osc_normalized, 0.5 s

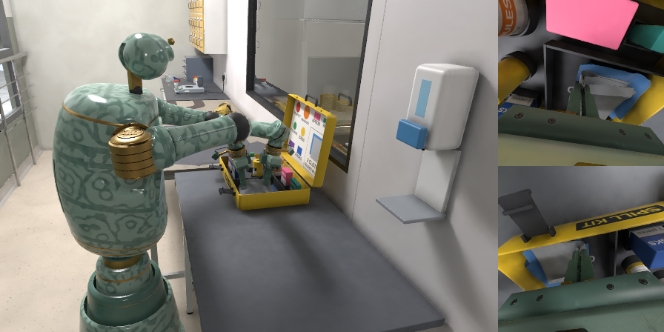R 462 169 58, 20 0 -98, 0 100 0, 3. L 555 169 54, -20 0 -98, 0 -100 0, 5. Base. Camera 129 -1090 663, 25 89 -38, 97 -26 3

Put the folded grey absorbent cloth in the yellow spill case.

[0.005, 0.030, -0.048, 0.000, 0.000, 0.000, 1.00, -0.001, 0.022, -0.047, 0.000, 0.000, 0.000, 0.88, 0.000, 0.000, 0.000]
